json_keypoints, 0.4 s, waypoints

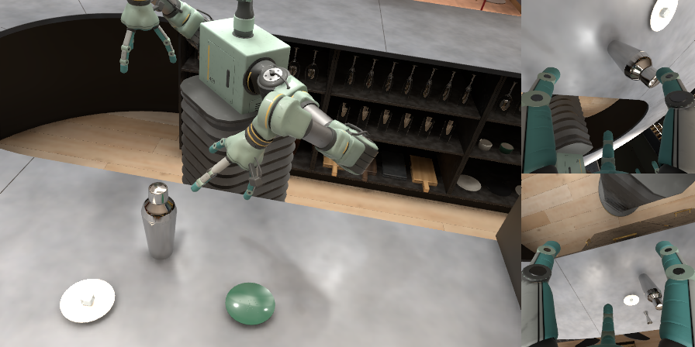R 382 37 375, 0 0 -100, 0 100 0, 142, tips 0 -82 147, 71 41 147, -71 41 147. L 387 452 250, 31 -40 -86, 94 28 21, 142, tips 0 82 147, 71 -41 147, -71 -41 147. Camera 864 1155 942, -51 -60 -62, -80 59 10
{"right": {"points": [382.6, 37.4, 495.1, 382.5, -43.9, 375.3, 382.5, 118.2, 375.0], "thumb": [0.0, -81.8, 146.7], "index": [70.7, 40.8, 146.7], "middle": [-70.7, 40.8, 146.7]}, "left": {"points": [348.9, 499.7, 353.1, 462.5, 475.0, 266.8, 310.8, 429.5, 232.3], "thumb": [0.0, 82.0, 146.6], "index": [71.1, -41.0, 146.5], "middle": [-71.1, -41.0, 146.5]}}

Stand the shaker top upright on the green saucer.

{"right": {"points": [381.9, 37.2, 495.0, 381.8, -44.0, 375.1, 381.7, 118.1, 374.9]}, "left": {"points": [387.7, 473.3, 361.6, 497.0, 464.6, 266.9, 353.3, 392.4, 246.5]}}
